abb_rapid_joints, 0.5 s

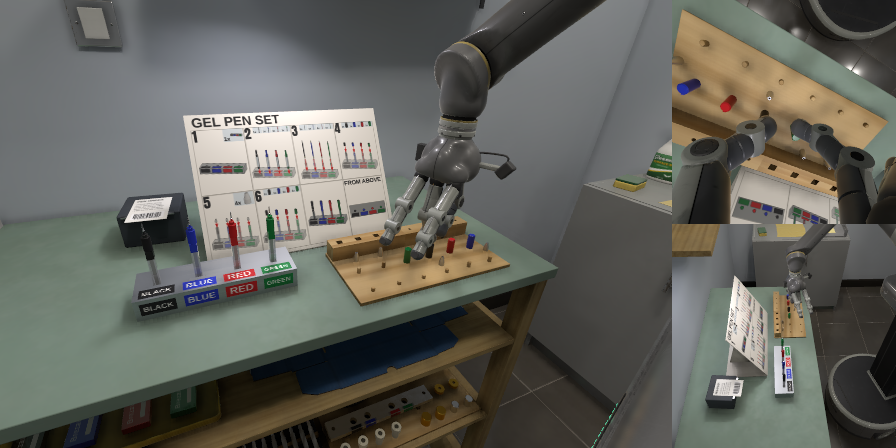R joints 74 59 50 104 -73 57 -110, 493 -309 90, -1 4 -100, -16 99 4, 14, tips 0 -20 176, 30 125 157, 0 18 178, -30 125 157. Torso joints 868. Camera 169 194 389, 69 -56 -46, -62 -79 3
MoveAbsJ [74.2,59.3,50.1,103.6,-73.0,57.4,-109.6], vmax, fine, tool0;
g_MoveTo 14.5;
Set_thumb [0.0,-20.0,176.1];
Set_index [30.3,124.6,156.7];
Set_middle [0.0,17.7,178.3];
Set_ring [-30.3,124.5,156.8];
Set_torso [867.6];

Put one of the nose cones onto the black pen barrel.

MoveAbsJ [75.8,61.2,49.2,102.7,-75.0,56.8,-110.5], vmax, fine, tool0;
g_MoveTo 14.0;
Set_thumb [0.0,-19.9,176.2];
Set_middle [0.0,18.3,178.3];
Set_ring [-30.3,125.2,157.4];
